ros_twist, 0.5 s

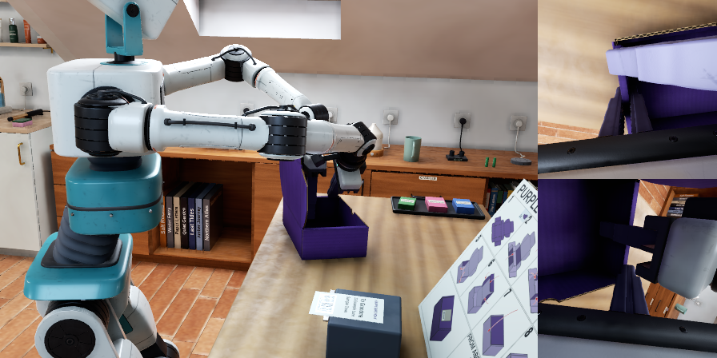R 572 110 924, 1 71 -71, 0 71 71, 0. L 512 113 868, 0 0 -100, 0 -100 0, 9. Base. Camera 177 -1194 1350, 16 95 -28, 99 -16 2

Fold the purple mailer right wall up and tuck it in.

right_twist: {linear: {x: -0.003, y: -0.085, z: 0.108}, angular: {x: -0.18, y: 0.00, z: 0.01}}
right_gripper: {position: 0.032}
left_twist: {linear: {x: 0.004, y: 0.003, z: 0.005}, angular: {x: 0.01, y: -0.01, z: -0.01}}
left_gripper: {position: 0.032}
cmd_vel: {linear: {x: 0.000, y: 0.000}, angular: {z: 0.000}}
